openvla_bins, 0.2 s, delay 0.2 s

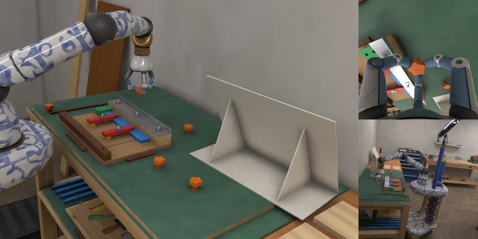R -151 -109 1443, -7 92 39, 97 15 -18, 28, tips 0 -23 132, 19 11 131, -19 11 131. Base. Camera 593, 8 -92 -39

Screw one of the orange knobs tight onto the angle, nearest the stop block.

123 127 127 132 77 108 24 128 128 128 128 128 128 128 128 128 128 128 128
